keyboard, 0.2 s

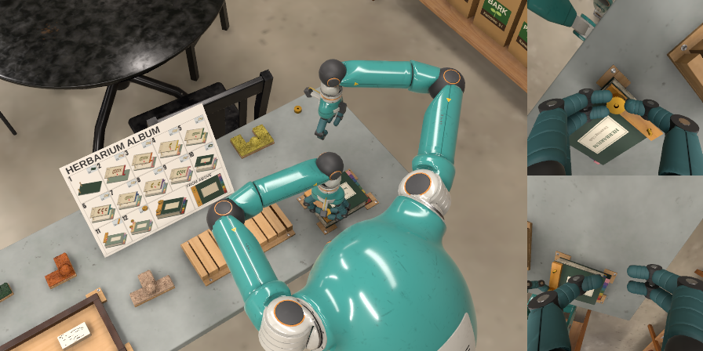R 146 1467 1139, 1 100 0, 53 0 85, 30, tips 0 -24 129, 12 23 130, -12 23 130. L 134 1575 915, 2 100 -3, -96 3 27, 16, tips 0 20 129, 12 -12 130, -12 -15 131. Base. Camera 1620, -2 83 56, 100 3 0

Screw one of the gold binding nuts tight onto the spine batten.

L> i1 e24 x15 thumb 0 -3 -2 index 0 2 -1 middle 0 1 -1
